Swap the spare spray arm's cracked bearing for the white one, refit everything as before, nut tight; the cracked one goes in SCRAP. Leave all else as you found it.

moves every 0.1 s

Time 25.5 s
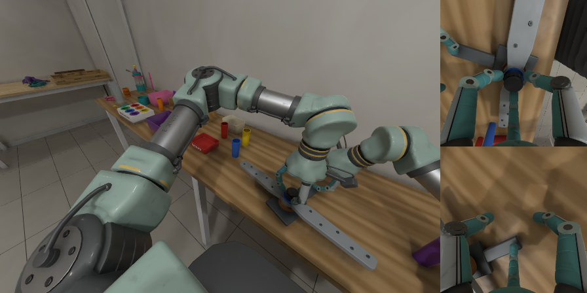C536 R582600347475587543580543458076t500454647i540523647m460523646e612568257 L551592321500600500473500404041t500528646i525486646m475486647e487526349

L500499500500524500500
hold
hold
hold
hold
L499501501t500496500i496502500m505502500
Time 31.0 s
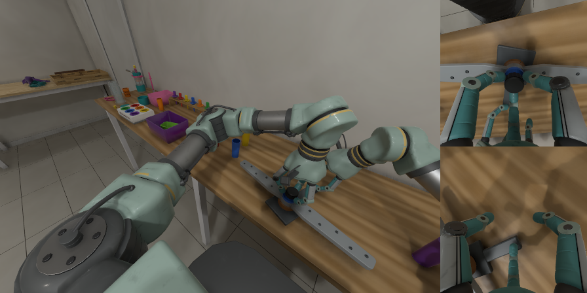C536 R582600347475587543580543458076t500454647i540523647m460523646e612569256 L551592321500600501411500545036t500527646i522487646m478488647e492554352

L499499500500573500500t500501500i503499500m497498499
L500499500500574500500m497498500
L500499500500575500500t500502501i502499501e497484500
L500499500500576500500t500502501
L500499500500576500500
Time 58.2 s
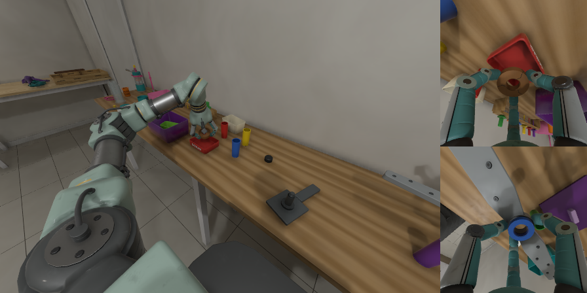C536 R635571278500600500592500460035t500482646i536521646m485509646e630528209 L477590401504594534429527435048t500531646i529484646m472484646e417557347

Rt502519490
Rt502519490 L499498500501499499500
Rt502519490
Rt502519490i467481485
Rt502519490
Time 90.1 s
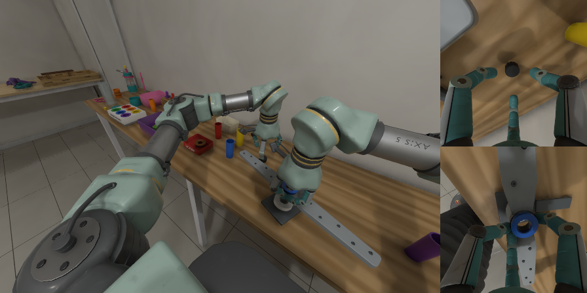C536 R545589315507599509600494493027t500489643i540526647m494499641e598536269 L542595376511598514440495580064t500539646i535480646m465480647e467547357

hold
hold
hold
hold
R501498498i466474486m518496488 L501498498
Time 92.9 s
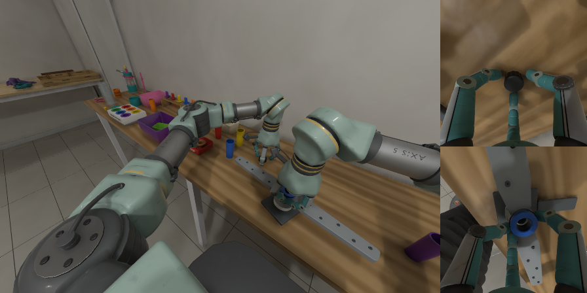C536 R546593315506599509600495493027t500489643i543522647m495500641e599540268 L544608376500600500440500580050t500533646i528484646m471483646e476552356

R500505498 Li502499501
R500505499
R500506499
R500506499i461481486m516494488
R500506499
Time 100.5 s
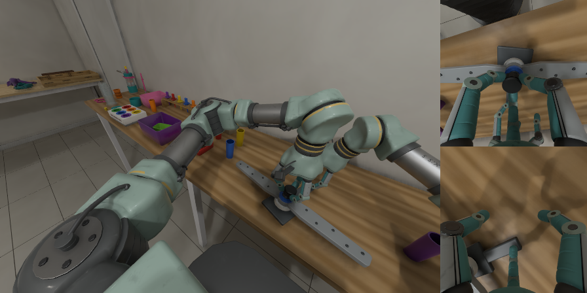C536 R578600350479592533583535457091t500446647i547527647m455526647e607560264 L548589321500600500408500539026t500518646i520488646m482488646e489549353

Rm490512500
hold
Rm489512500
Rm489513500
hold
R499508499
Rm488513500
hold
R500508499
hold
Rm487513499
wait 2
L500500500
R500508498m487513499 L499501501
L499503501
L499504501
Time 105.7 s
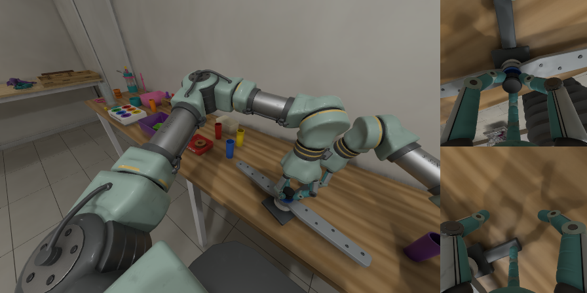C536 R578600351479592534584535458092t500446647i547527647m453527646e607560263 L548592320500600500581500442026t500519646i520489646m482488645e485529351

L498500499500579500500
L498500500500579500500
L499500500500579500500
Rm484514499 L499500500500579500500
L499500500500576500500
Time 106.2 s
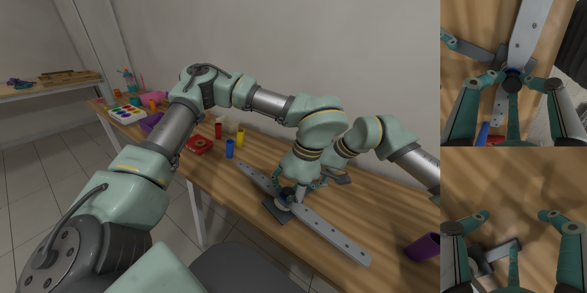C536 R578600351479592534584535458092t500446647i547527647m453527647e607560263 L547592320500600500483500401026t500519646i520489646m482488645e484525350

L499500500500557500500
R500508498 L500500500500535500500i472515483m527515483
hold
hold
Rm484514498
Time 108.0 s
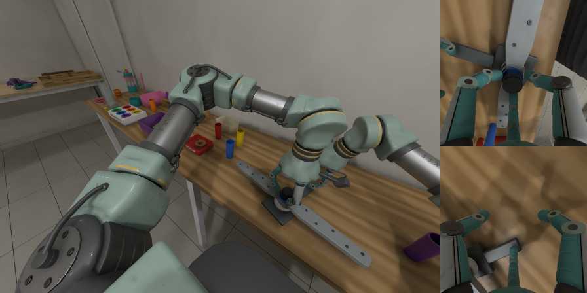C536 R578600351479592534584535458093t500446647i547527647m452527647e607560263 L547593321500600500492500400043t500530646i526485646m475485646e484526350

Rm485513498 L500499499500426500500
L500499499500426500500i500500501
L500499500500425500500
Rm486513498 L501499499500425500500
L501499499500425500500
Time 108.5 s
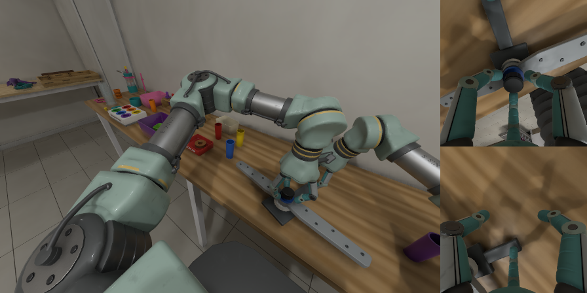C536 R578600351479592534584535458093t500446647i547527647m452527646e607560263 L547593321500600500577500436044t500530646i526485647m474485647e484530351

L501499499501426500500
L500498499501426500500
L500499499500426500500
L500498499500426500500
Rm487512499 L501499499500425500500e503518503
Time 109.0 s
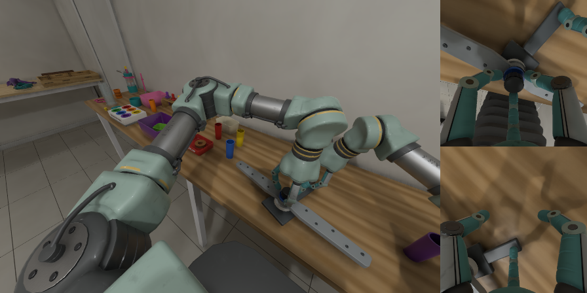C536 R578600351479592534584535458093t500446647i547527647m452527646e607560263 L548592321500600500597500525044t500530646i526485647m474485647e485534352

L501499499500425500500
R500507497 L501499499500425500500
L501499499500426500500
L500499499500426500500
Rm487512499 L501499499500426500500
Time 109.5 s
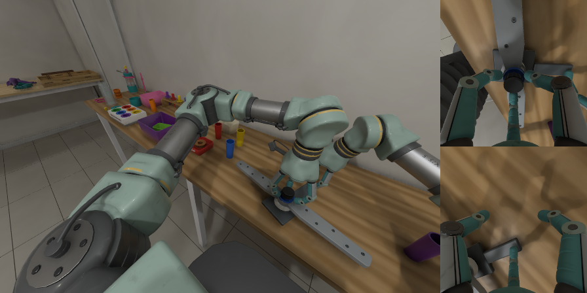C536 R578600350479592534584535458093t500446647i547527647m453527646e607560263 L548592321500600500535500594044t500530646i526485647m474485647e486539353

L500499499500426500500
L500499499500429500500
L500499499500447500500
L500499499500467500500
Rm488512499 L501499499
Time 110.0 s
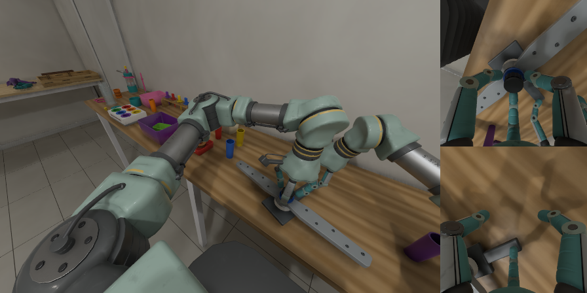C536 R578600350479592534584535458093t500446647i547527647m453527646e607560263 L548592321501600500457500590044t500530646i526485647m474485647e487544353

hold
hold
hold
Rm488512500 L500499499t500497501i496503500m504502500
Lt500496501i495503500m504503500
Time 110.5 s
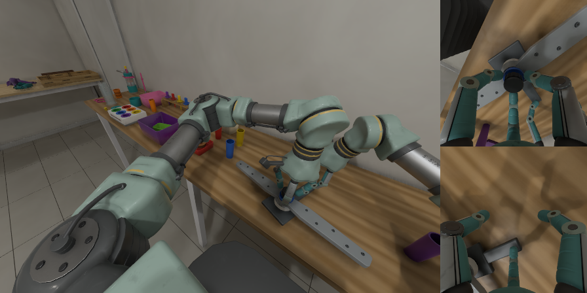C536 R578600350479592534584535458092t500446647i547527647m453527646e607560263 L548592321501600500452500588041t500528647i524486647m476486647e487545353

Lt500496500i495503500m504503500
Lt500494500i495503500m505503500
Lt500494500i495503500m505503500
Lt500495500i495503500m505503500
Lt500498499i497501499m501501499
Lt500490495i487508493m512507494
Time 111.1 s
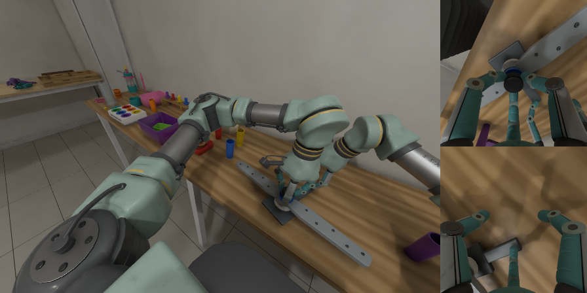C536 R578600350479592534584535458092t500446647i547527647m453527647e607560263 L548592321500600500452500588030t500523647i520488648m480489647e487545353

Lt500481490i476514485m523513486
Rm487512499 Lt500475487i470518479m529517480
L500499499500504500500i471517480m528516481
L500499499500523500500t500477488
L500498499500545500500t500480490i474515484m525514485
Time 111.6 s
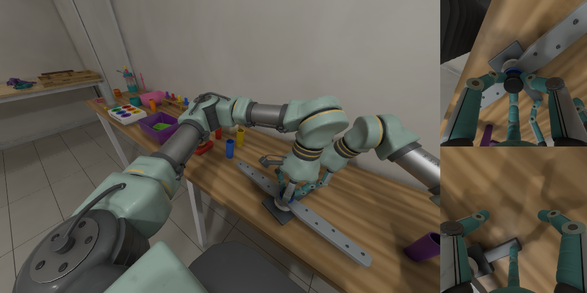C536 R578600350479592534583535457092t500446647i547527647m453527647e607560263 L548592321500600500456500590026t500521646i518489646m482490646e487545353

L500499499500564500500t500484493i479513488m520511489
L501499499500573500500
L501499499500577500500
Rm487512498 L501499499500578500500
L500499499500579500500
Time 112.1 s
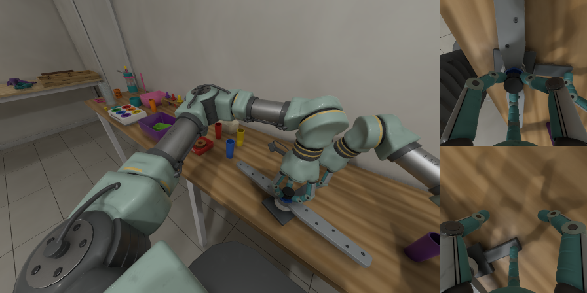C536 R578600350479592534584535458092t500446647i547527647m453527647e607560263 L548592321500600500541500591027t500521646i518489646m481490646e486538353

L500499499500579500500
L500499499500579500500
R500507498m488512499 L500499499501579500500
L500499499500580500500e499490498
L500499499500580500500
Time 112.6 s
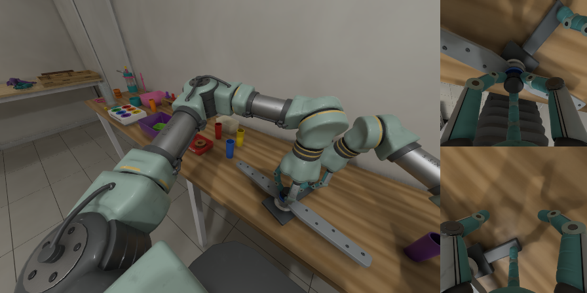C536 R578600350479592534583535458093t500446647i547527647m453527646e607560263 L548592321500600500600500503027t500522646i518489647m481490646e485532352

L500499499500580500500
L500499499500579500500
L501499499500579500500
L500499499500579500500i480514488m521510489
Rm488511500 L501499499500579500500
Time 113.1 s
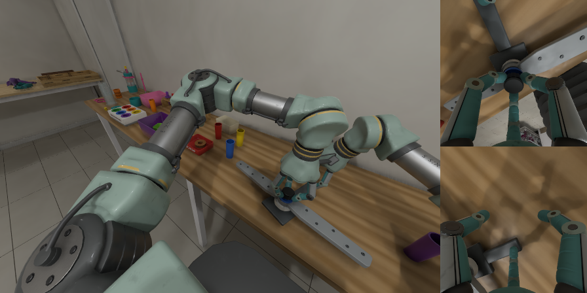C536 R578600350479592534583535457093t500446647i547527647m453527646e607560263 L548593321500600500563500423027t500522646i518489646m481490646e485528350

L500499499500579500500
L500499499500579500500
L500499499500580500500
L500499499500580500500
L501499499500580500500
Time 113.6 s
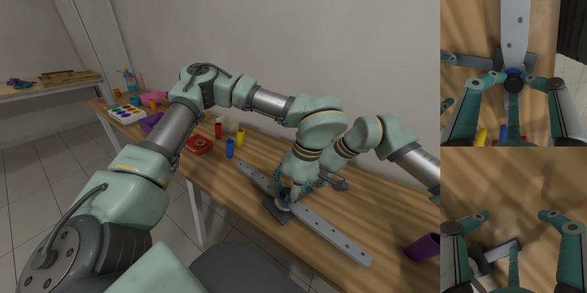C536 R578600350479592534583535457092t500446647i547527647m453527646e607560263 L548593321500600500458500409027t500522646i519489647m482489646e484525349

L500499499500579500500
L500500499500575500500
L500499499500557500500
hold
hold
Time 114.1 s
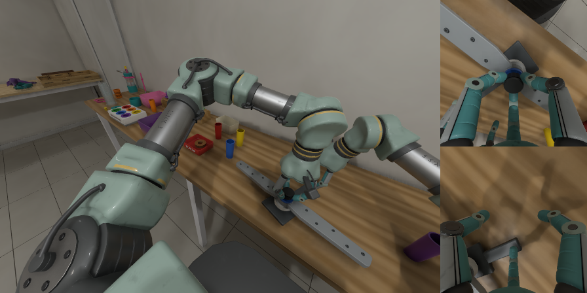C536 R578600350479592534583535458092t500446647i547527647m453527646e607560263 L548593321500600500406500465027t500522646i519489647m482489646e484522348

Rm489512500
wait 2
Lt500487494i484510491m516509492
L500499499500499500500t500496499i494504498m506503498
Lt500501500i501500500m499500500
Lt500502500i502499500m498499500
Lt500503500i503499500m497498500
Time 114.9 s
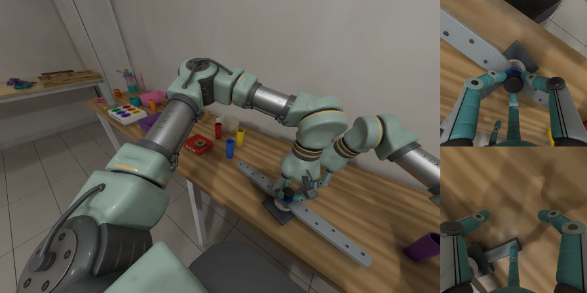C536 R578600350479592534583535457092t500446647i547527647m453527647e607560263 L548593321500600500406500467031t500523647i520488647m480488647e484522348

L500500499500496500500t500504500i503498500m497498500
L500500499500478500500t500505500i504497500m496498500
L500499500500457500500
L500499500500438500500
L501499500500428500500
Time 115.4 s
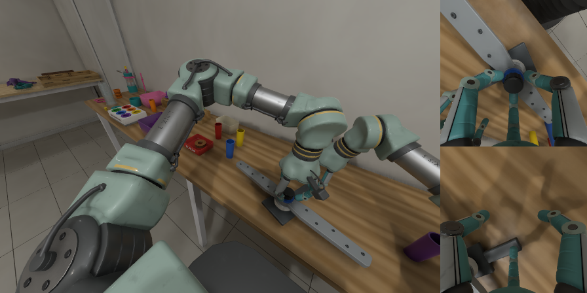C536 R578600350479592534583535457092t500446647i547527647m453527647e607560263 L548593321500600500421500439041t500529647i525485647m476486647e484523349

L500499499500423500500
L500499499500421500500
L500499499500421500500
L500499499500421500500
L500498499500421500500
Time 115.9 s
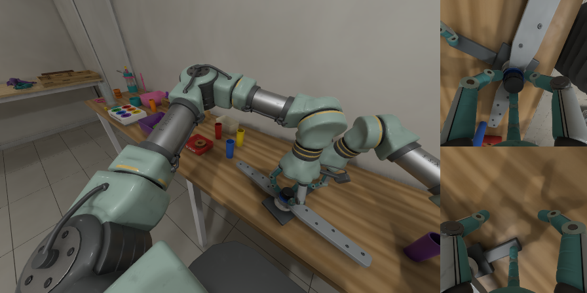C536 R578600350479592534583535457092t500446647i547527647m453527647e607560263 L548593321500600500508500400042t500529647i525485647m475486647e484526350

L500499499500421500500
L500499499500421500500e502515504
L500499499500421500500
L500499499500421500500
L500499499500421500500
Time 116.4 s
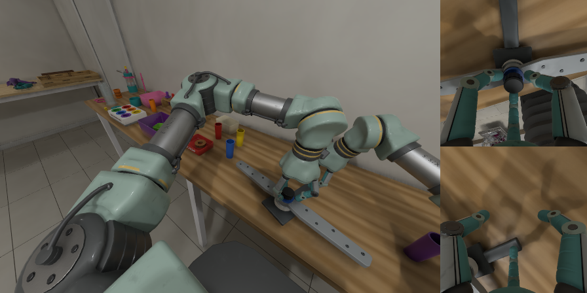C536 R578600350479592534583535457092t500446647i547527647m453527647e607560263 L548593321500600500589500455042t500529647i525485647m475486647e485530351

L500499499500421500500
L500499499500421500500
L500499499500421500500
L501499499500421500500
L501499499500421500500
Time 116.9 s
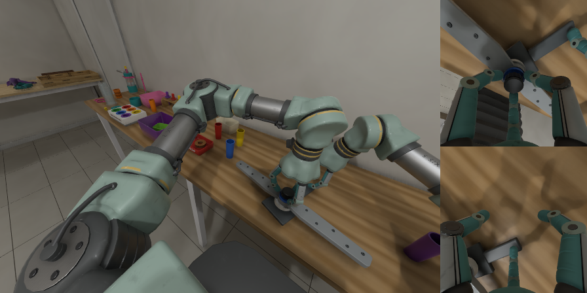C536 R578600350479592534583535457092t500446647i547527647m453527647e607560263 L548592321501600500586499551042t500529647i525485647m475486647e485535352

L500499499500421500500
L500499499500421500500
L500499499500421500500
L500499499500421500500
L500499500500424500500e506522501
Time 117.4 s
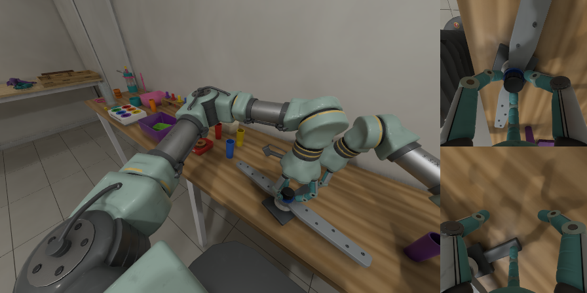C536 R578600350479592534583535457092t500446647i547527647m453527647e607560263 L548592321500600500502500600042t500529647i525485647m475486647e486541353

Rm488511499 L500499499500443500500
hold
L500499499500485500500
hold
hold
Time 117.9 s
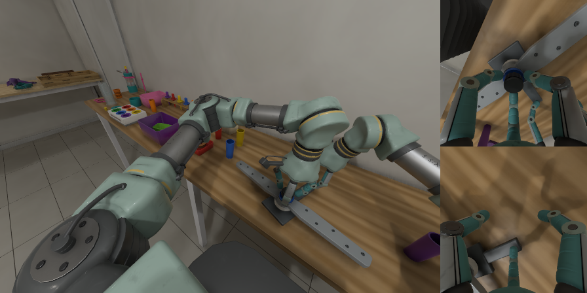C536 R578600350479592534584535457092t500446647i547527647m453527646e607560263 L548592321500600500453500589042t500529647i525485647m475486647e487545353

hold
Lt500496500i496503500m504502500
Lt500495500i495503500
Lt500495500i495503500m504502500
Lt500495500i495503500m504502500
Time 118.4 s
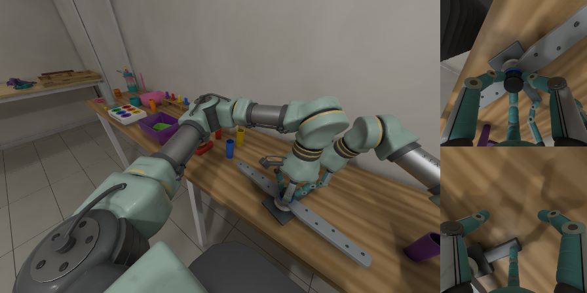C536 R578600350479592534584535458092t500446647i547527647m453527646e607560263 L548592321500600500453500588032t500524647i521488647m479488647e487545353

Rm489511499 Lt500495500i495503500m504502500
Lt500499500i498501499m501500500
Lt500491496i488507494m511507495
Lt500483491i477513486m522513487
L501500499500503500500t500476487i470517479m529517480
L501499499500522500500t500478488i471517480m528516481
L501499499500544500500m527516482
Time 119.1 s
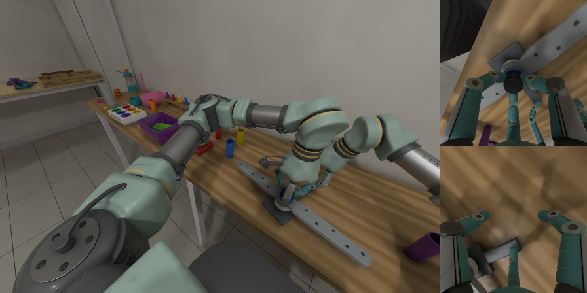C536 R578600350479592534583535457092t500446647i547527647m453527646e607560263 L548593321500600500455500589027t500521646i518489646m481489646e487545353

Rm489511500 L501498499500564500500i472517482
L500499500500574500500t500481490i475516484m525514485
L500499500500577500500t500483492i477514486m522512487
L500499499500578500500t500485493i480513488m520511489
L500499499500579500500
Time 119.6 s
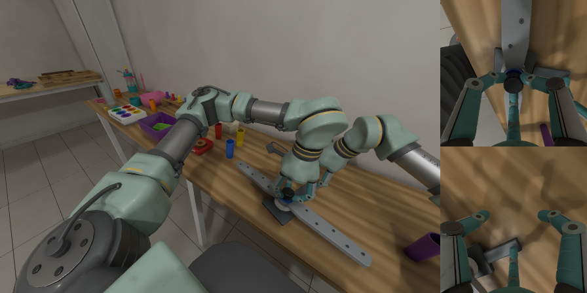C536 R578600350479592534584535458092t500446647i547527647m453527646e607560263 L548593321500600500542500591027t500521646i518489646m481489646e486539353

L500499499500579500500
L500499499500579500500
L500499499500579500500
L500499499500579500500
L500499499500580500500
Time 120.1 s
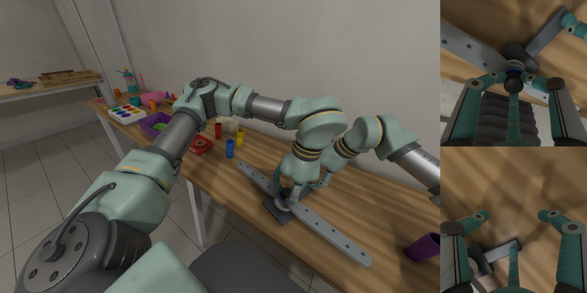C536 R578600350479592534583535457092t500446647i547527647m453527646e607560263 L548593321500600500599500512027t500521646i518489646m481490646e485533352

L500499499500580500500
L500499499500580500500
L500499499500579500500i481513489m521510489
L500499499500579500500
L500499499500579500500
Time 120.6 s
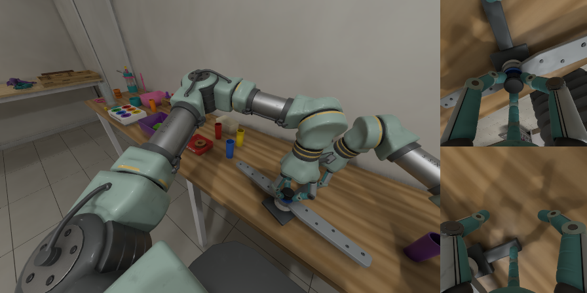C536 R578600350479592534583535457092t500446647i547527647m453527646e607560263 L548593321500600500563500422027t500521646i518489646m481489646e485528350

Rm489511501 L500499499500579500500
L500499500500579500500
L500499500500579500500
Rm489511500 L500499500500579500500
L500499499500580500500
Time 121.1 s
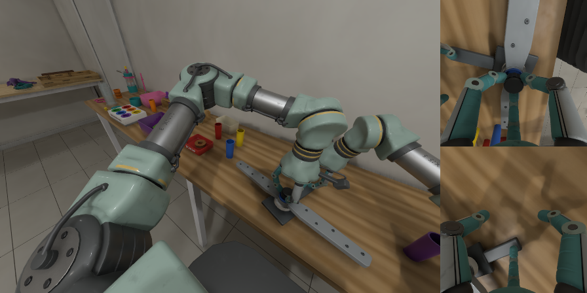C536 R578600350479592534583535457092t500446647i547527647m453527647e607560264 L548593321500600500467500406027t500521646i518489646m481489646e485524349

L500499499500580500500
Rm489511499 L500499499500576500500
L500499500500557500500
Rm488511499
hold
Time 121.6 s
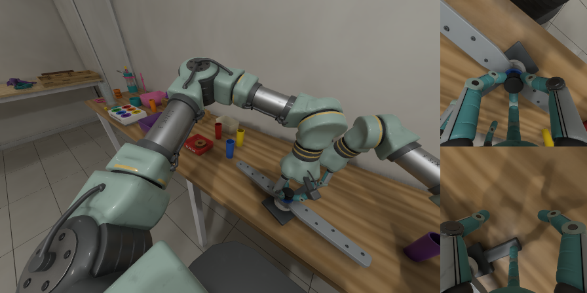C536 R578600350479592534583535457092t500446647i547527647m453527647e607560264 L548593321500600500407500464027t500521646i518489646m481489646e485522348

Rm488511499
hold
Rm488511498
Lt500488495i485510492m516507492
Lt500496499i495504498m506503498
Lt500501500i501500500m499500500
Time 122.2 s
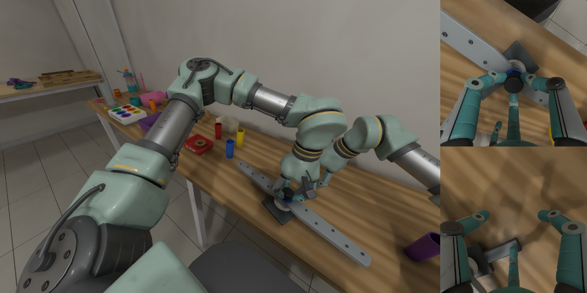C536 R578600351479592534584535458092t500446647i547527647m453527646e607560264 L548593321500600500405500468029t500522646i519489647m481489646e485522348

L500499499500499500500t500502500i502499500m498499500
Lt500503500i502498500m497498500
Rm489511500 Lt500503500i503498500m497498500
L500500499500496500500t500503500
L500499499500478500500i503498500m498499500
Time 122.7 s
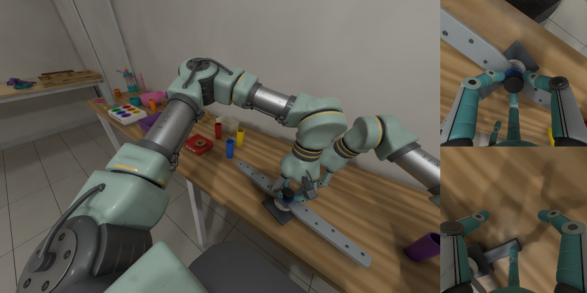C536 R578600350479592534584535458093t500446647i547527647m453527646e607560263 L548593321500600500406500467037t500526647i522487647m477487646e484522348

L500499499500457500500t500502500m498499500
L500499499500438500500i502499500
L500499499500428500500m499499500
L500499499500423500500t500501500
L500499499500421500500
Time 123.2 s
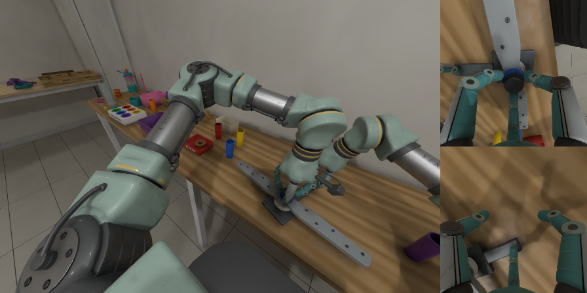C536 R578600350479592534584535458092t500446647i547527647m453527646e607560263 L548593321500600500458500409041t500529647i525485647m475486646e484524349

L500499499500421500500
L500499499500421500500
Rm489511501 L500499499500421500500e502514504
L500499499500421500500
L500499499500421500500
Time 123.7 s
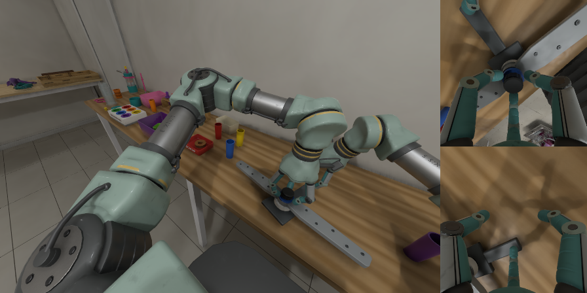C536 R578600350479592534584535458092t500446647i547527647m453527647e607560263 L548593321500600500555500417042t500529647i525485647m475486646e484528350

Rm489511500 L500499500500421500500
L500499499500421500500
L500499500500421500500
L501499499500421500500
Rm489511499 L500499499500420500500
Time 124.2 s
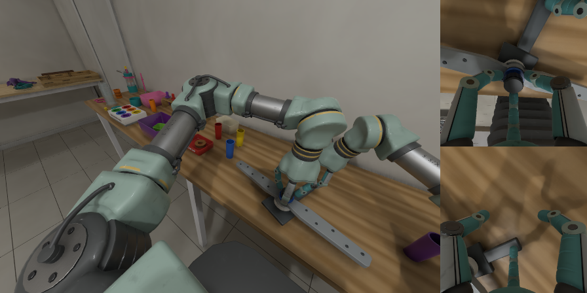C536 R578600350479592534583535457092t500446647i547527647m453527647e607560264 L548593321501600500600499503042t500529647i525485647m475486646e485532352

L500499499500420500500
L500499499500421501500
L500499499500421500500
L501499499500421500500
L500499499500421500500
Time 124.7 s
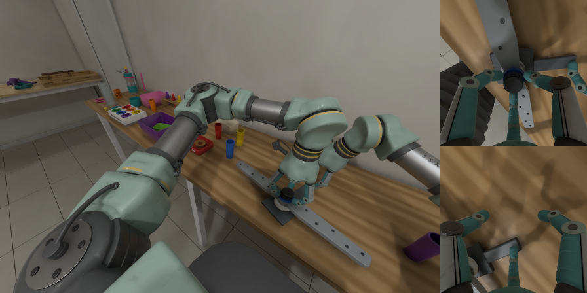C536 R578600350479592534584535457092t500446647i547527647m453527647e607560264 L548593321501600500550500587042t500529647i525485647m475486646e485537353

Rm489511499 L500499499500421500500e504519502
L500499499500421500500
L500499499500424500500
L500499499500443500500
hold
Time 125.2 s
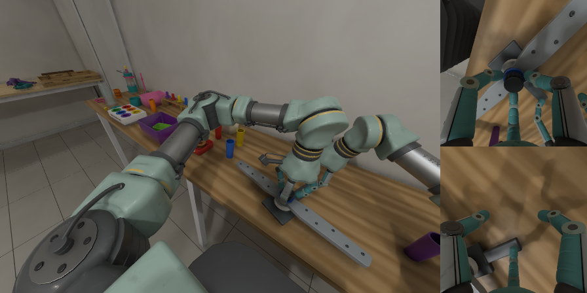C536 R578600350479592534583535457092t500446647i547527647m453527646e607560263 L548593321500600500461500592042t500529647i525485647m475486646e487543353

L500499500500485500500
hold
hold
hold
Lt500496500i496502500m503502500
Lt500495500i495503500m504502500
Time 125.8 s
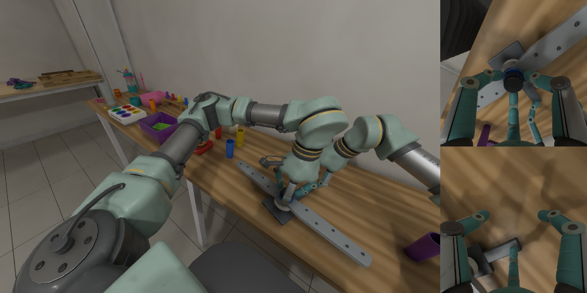C536 R578600350479592534584535457092t500446647i547527647m453527646e607560263 L548592321500600500453500589041t500528647i525486647m476486646e487544353

Lt500495500
Lt500495500i495503500m504502500
Lt500495500i499501500m504502500
Lt500500499m504502500
Lt500492496i488507494m510506495
Lt500485493i479512489m518511490
L500500499500503500500t500483492i477513487m520512488
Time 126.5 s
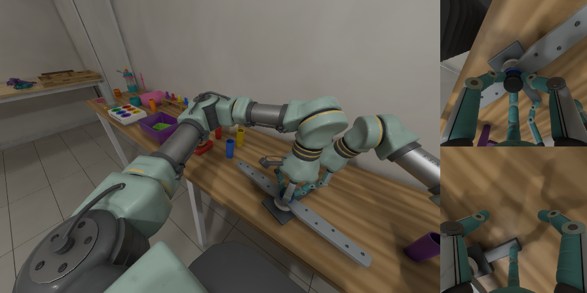C536 R578600350479592534583535457092t500446647i547527647m453527646e607560263 L548593321500600500454500589028t500522646i520489646m481489646e487544353

L500499499500521500500t500484493m519511489
L500499499500542500500
L500499499500561500500i479513488
L501499499500570500500m520509489
L501499499500573500500
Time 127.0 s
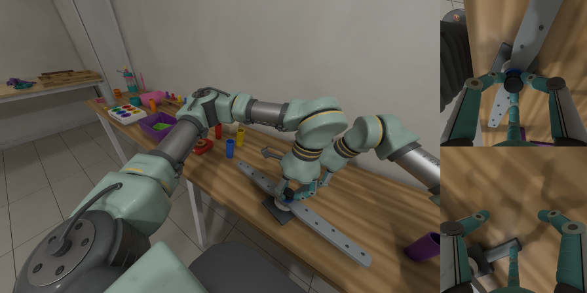C536 R578600350479592534584535458092t500446647i547527647m453527646e607560263 L548593321500600500511500599028t500522646i519488646m480490646e486541353

L501499499500574500500
L500499499500575500500
L500499499500576500500
L500499499500576500500
L500499499501576500500i481514489m521508489
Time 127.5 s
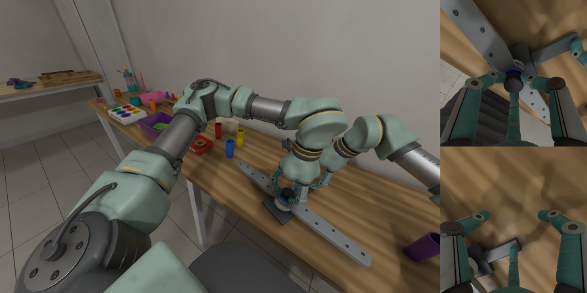C536 R578600350479592534584535457092t500446647i547527647m453527646e607560263 L548593321500600500588500548028t500522646i519488646m480490646e485535352

L500499499501575500500
L500499499500575500500
L500499499500575500500
L500499499500575500500
L500499499500575500500
